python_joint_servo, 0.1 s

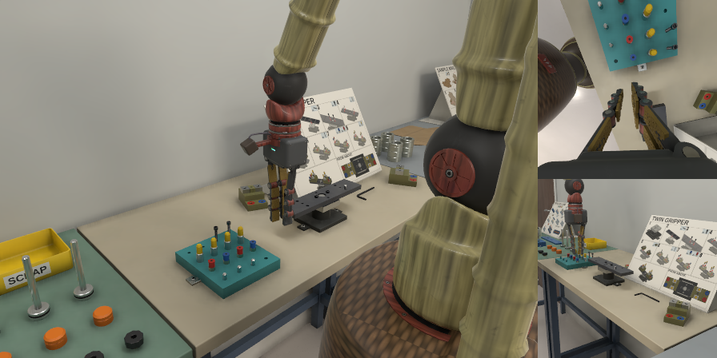R joints 20 -3 40 113 -2 29 92, 408 -141 102, 0 -2 -100, 93 -36 0, 17. Torso joints 262. Camera -35 507 504, 55 -74 -38, -80 -60 1
arm.servo_j([0.351, -0.050, 0.703, 1.970, -0.028, 0.511, 1.613])
arm.gripper.move(0.017)
torso.move(0.262)

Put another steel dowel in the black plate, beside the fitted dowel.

arm.servo_j([0.226, -0.065, 0.718, 1.999, 0.002, 0.484, 1.752])
